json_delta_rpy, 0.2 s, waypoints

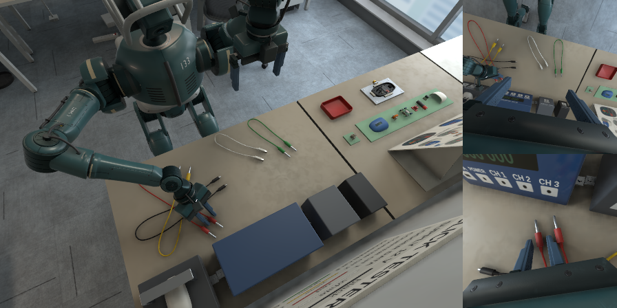R 552 -65 21, 50 28 -82, 49 -87 0, 27. L 377 178 386, 0 0 -100, 0 100 0, 110. Base. Camera 769 -85 813, -44 21 -87, 44 90 0

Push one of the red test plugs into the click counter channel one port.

{"right": {"position": {"x": 5.2, "y": 2.6, "z": -8.1}, "rotation": {"roll": 0.1, "pitch": -0.1, "yaw": 0.0}}, "base": {"forward": -0.1, "left": 0.1, "turn_left": 0.0}}
